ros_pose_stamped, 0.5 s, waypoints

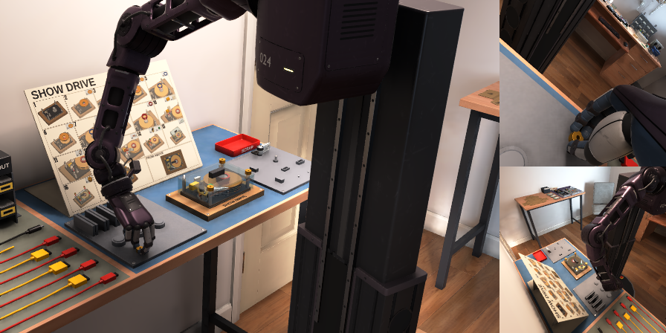R 224 -293 21, 0 0 -100, -26 97 0, 9, tips 13 29 105, 20 49 106, 5 51 105, -9 35 48, -18 35 43. Base. Camera 719 799 754, -52 -75 -41, -83 55 6
pose: {position: {x: 0.2241, y: -0.2929, z: 0.0213}, orientation: {x: 0.129, y: -0.992, z: 0.001, w: 0.001}}
gripper: {position: 0.0086}
thumb: {thumb_x: 0.0126, thumb_y: 0.0289, thumb_z: 0.1048}
index: {index_x: 0.0200, index_y: 0.0494, index_z: 0.1056}
middle: {middle_x: 0.0051, middle_y: 0.0507, middle_z: 0.1050}
ring: {ring_x: -0.0086, ring_y: 0.0350, ring_z: 0.0475}
little: {little_x: -0.0182, little_y: 0.0348, little_z: 0.0427}
base: {forward: 0.0000, left: 0.0000, turn_left: 0.000}

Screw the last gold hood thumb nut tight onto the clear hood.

pose: {position: {x: 0.2045, y: -0.3098, z: 0.0465}, orientation: {x: 0.218, y: -0.976, z: 0.001, w: 0.000}}
gripper: {position: 0.0000}
thumb: {thumb_x: 0.0144, thumb_y: 0.0423, thumb_z: 0.1006}
index: {index_x: 0.0184, index_y: 0.0417, index_z: 0.1029}
middle: {middle_x: 0.0049, middle_y: 0.0458, middle_z: 0.1024}
ring: {ring_x: -0.0086, ring_y: 0.0360, ring_z: 0.0465}
little: {little_x: -0.0179, little_y: 0.0348, little_z: 0.0426}
